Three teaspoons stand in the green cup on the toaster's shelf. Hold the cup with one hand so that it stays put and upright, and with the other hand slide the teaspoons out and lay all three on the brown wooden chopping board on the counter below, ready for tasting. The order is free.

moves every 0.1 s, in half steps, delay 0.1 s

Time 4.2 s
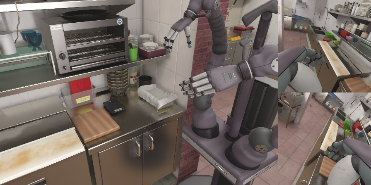C528 R552571507500600500412500452114t515476637i521609641m504609641r487610636l472611618e623585554 L551577415454561565584507553114t515524637i521391641m504391641r487390636l472389618e681589390

hold
R500494500 L500494500
R500480500e499482498 L500480500e500482500
R500462500e499464498 L498462501e498464501
R498448501e499448498 L498448501e498448501
R498446501e501444502 L498446501e500444500
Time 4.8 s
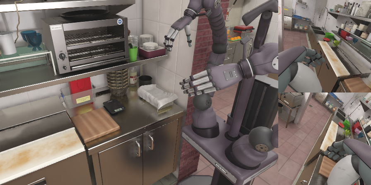C528 R552568507500600500412500452114t515476637i521609641m504609641r487610636l472611618e623583554 L551574415454561565584507553114t515524637i521391641m504391641r487390636l472389618e681587390

R498456501e504452502 L500456500e502452499
L500474500
hold
hold
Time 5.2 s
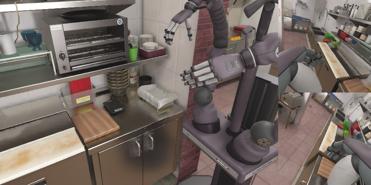C528 R552561507500600500412500452114t515476637i521609641m504609641r487610636l472611618e623575554 L551567415454561565584507553114t515524637i521391641m504391641r487390636l472389618e681579390

hold
hold
Ri499500500m500488500r500496500
Ri497500500m500461490r500472498l499484506
Ri495500500m501434462r502433474l500446503
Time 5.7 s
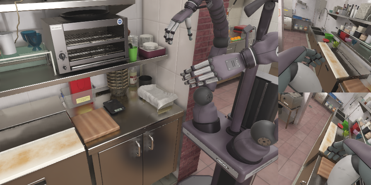C528 R552561507500600500412500452114t515476637i520609641m504601640r487606636l472610619e623575554 L551567415454561565584507553114t515524637i521391641m504391641r487390636l472389618e681579390

Ri495500500m502444445r503432446l504423473
Rm502471455r503459441l506443443
Rl505478449
Rm501499493l502500475
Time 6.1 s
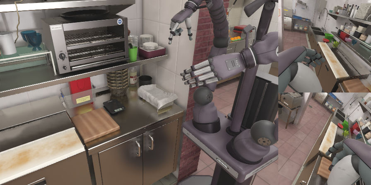C528 R552561507500600500412500452082t515475637i515609641m506536584r491532578l476528579e623575554 L551567415454561565584507553114t515524637i521391641m504391641r487390636l472389618e681579390

Rr500500496l502501493
Rl501502495 Lt502499500i500499500
Lt522485504i501488496m500494500r500498500
Lt557450497i503474489m500475498r499490498l499496498
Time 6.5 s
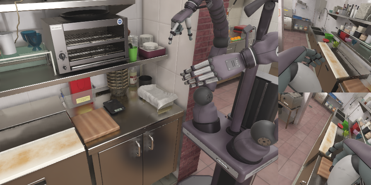C528 R552561507500600500412500452082t515475637i515609641m507535580r491532570l478531564e623575554 L551567415454561565584507553114t517523638i521390640m504390641r487390636l472389618e681579390

Lt568414476i504468484m500459491r498475493l496492495
Lt538394452i504471482m500457483r496464486l491483487
Lt492409450i502483487m500468480r496467482l488476478
Lt473447470i501489490m500483486r497481487l491484484
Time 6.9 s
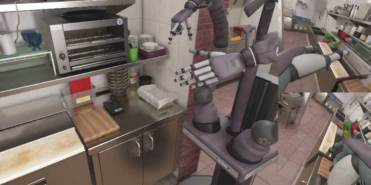C528 R552561507500600500412500452082t515475637i515609641m507535580r491532570l478532563e623575554 L551567415454561565584507553057t592419603i526351621m504342628r484356625l465377610e681579390

Li501491491m500492492r499491492
Lt488493498r499494495l499498497
R497498502500502500500t500507502i500492500 L496502505498500501500r499495495
R483496507500510500500t500511502i500488500 L487510522494498501500l500499499
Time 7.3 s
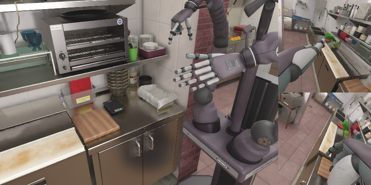C528 R552561507500600500412500452082t515475637i515609641m507535580r491532570l478532563e623575554 L551567415454561565584507553032t563383584i527341611m504330617r482340613l459364596e681579390

R469494514500522500500t500514502i500488500 L474522543489498504500t499499499r500499499
R451494524498534501500t500512501i500488500 L462534573482498506500
R439494531498542501500i500488500 L456544595477500509500
R435494536497548502500i500488500 L458548613475504513500
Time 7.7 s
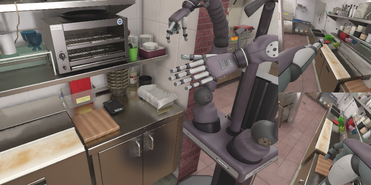C528 R547560509499600500407499463056t515493643i515592641m507535580r491532570l478532563e623574552 L547570422452564560584512553031t561382583i527341610m504330616r482339611l459364596e680577392

R434494537497550502500t500505498i500488500 L462550625472510516500
R436496538498552504500t500509499i500488500 L468550630472516516500e479478527
R440498536499552505500t500511500i500488500 L474548636472522516500
R441498535499550505500t500511500i500495500 L479546638471528515500
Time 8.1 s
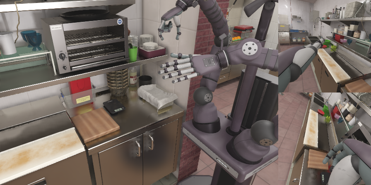C528 R536559515498600498401498489040t515500640i515576641m507535580r491532570l478532563e622571546 L541578441450569552585526546031t561381583i527341610m504330616r482339611l459364596e678573398

R444500535497550506500t500509500i500495500 L481546637471532515500
R449502535497550506500t500507500 L484546635473534514500
R451504536498550508500i500499500 L485548632472536512500
R455504534498548508500t500506499i501488497m500500498r500501498l500500499 L486546629473538509500
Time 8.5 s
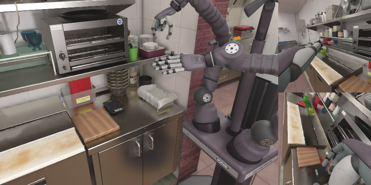C528 R527559521494600497402495517026t515512640i515569641m507535580r491532570l478532563e621568541 L538586463453573549588539526031t561381583i527341610m504330616r482339611l459364596e672569402

R457504533499548510500t500501500i501500500m500499500r500501500l499500500 L484546626473540509500
R458506532499548510500t500498500i500501500 L482546622473542509500
R459508533497548511500t500499500i500506501m500500501l500500501 L480546619473542509500
R462510534497548511500t500501500i499502500 L479544617475542508500
